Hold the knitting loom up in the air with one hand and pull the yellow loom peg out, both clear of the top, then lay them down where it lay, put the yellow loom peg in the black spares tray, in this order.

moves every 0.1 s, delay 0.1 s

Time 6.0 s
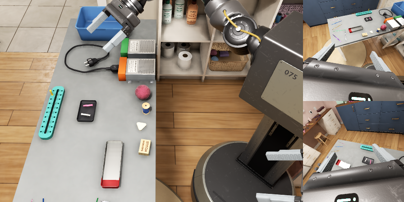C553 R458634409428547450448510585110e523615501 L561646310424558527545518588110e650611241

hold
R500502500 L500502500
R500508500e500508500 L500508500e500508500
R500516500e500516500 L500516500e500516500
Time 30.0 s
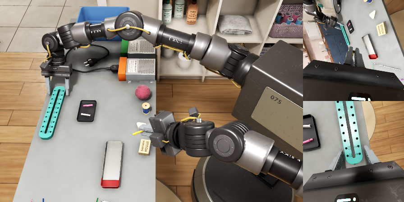C553 R403722429492588454400492501063e482652450 L493672355436561548534577447007e590623288

R503493499
R504487499
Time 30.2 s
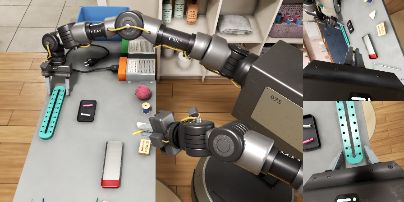C553 R403722429492588454400492501064e482651450 L492672355436561548534577447007e590623288

R507481497
R510478495500501499500
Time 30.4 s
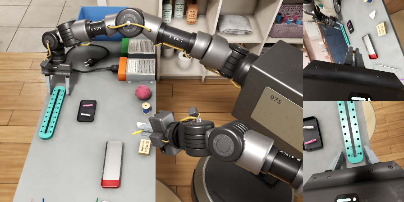C553 R404719429492588454400492501064e482649451 L492672355436561548534577447007e590623288

R514474491501503497500
R519471488501505495500
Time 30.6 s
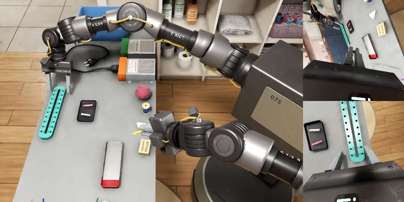C553 R406715428492588454400493502064e484644452 L493672355436561548534577447007e590623288

R525467482502507493500e513466502
R530465477502509491500
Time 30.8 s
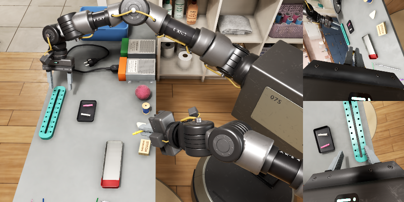C553 R410709425494589455400496506064e486638453 L492672355437561548534577447007e590623288

R535464471502511489500
R538465467503513487500
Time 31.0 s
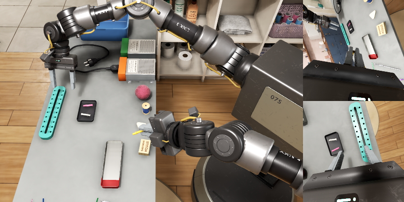C553 R416702420496590456401502513064e489632453 L493672355436561548534577447007e590623288

R543466462503515485500
R546468457503517483500
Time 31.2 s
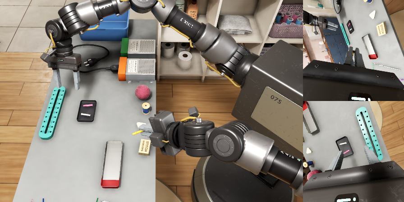C553 R423696414500591458403510522064e492625453 L493672355437561548534577447007e590623288

R548470455504518481500
R549470453504519481500
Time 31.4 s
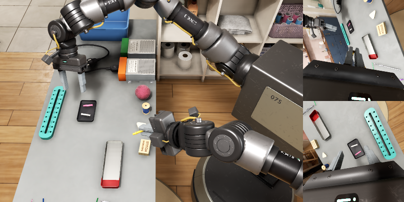C553 R433689406505591460408520533064e495619453 L493672355436561548534577447007e590623288

R549470452504519481500
R550470452503519481500
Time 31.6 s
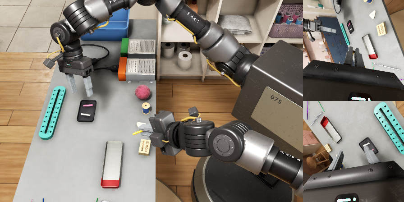C553 R442684397511592461416530545064e497615450 L492672355436561548534577447007e590623288

R550470452503519480500
R549471452503519481500e500496491
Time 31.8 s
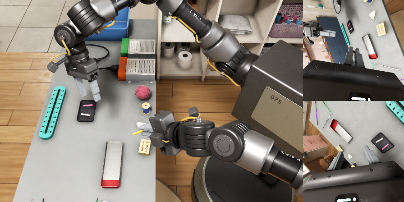C553 R452678388518591462427538556064e499612449 L493672355436561548534577447007e590623288

R548472452503519481500e498500491
R546476454503518483500e495503492
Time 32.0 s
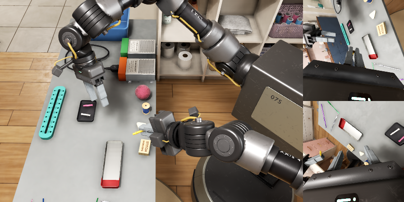C553 R461672379523589461440545566064e500610447 L493672355436561547534577447007e590623288

R542481459503515484500
R538485462502513486500
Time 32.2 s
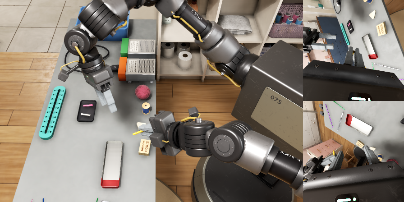C553 R469668370528587460453549574064e499611446 L493672355436561547534577447007e590623288

R532490468501511488500
R526493473501509491500
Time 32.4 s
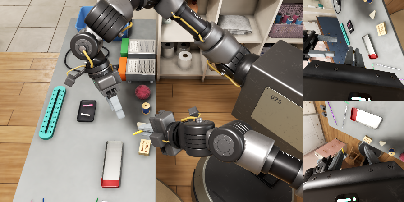C553 R477665364532585459463551578064e498611444 L493672355436561547534577447007e590623288

R520496478500507493500
R515499483500505495500
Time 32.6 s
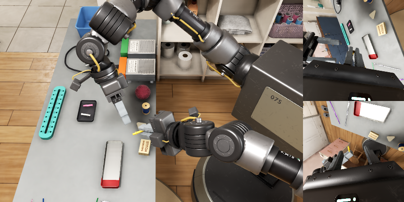C553 R481664359534584458471552580064e497613443 L493672355436561547534577447007e590623288

R510502489500503496500
R506503494
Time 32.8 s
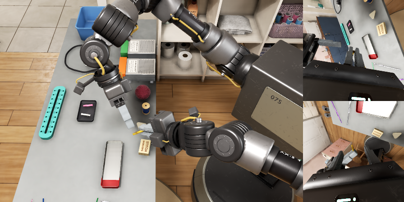C553 R484664356536583457475553581064e496614443 L493672355436561548534577447007e590623288

R503503497
hold
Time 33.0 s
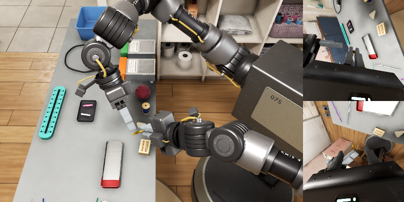C553 R485665355536583457476553582064e495615442 L493672355436561548534577447007e590623288

hold
hold
R500502499500500500462
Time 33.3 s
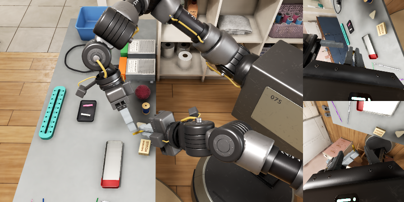C553 R485665355536583457476553581064e495615442 L493672355436561548534577447007e590623288

R501504497
R503507496
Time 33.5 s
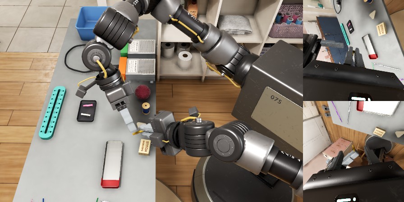C553 R485666354536583457476553581062e495615442 L493672355436561548534577447007e590623288

R504509494
R505512493499500500500
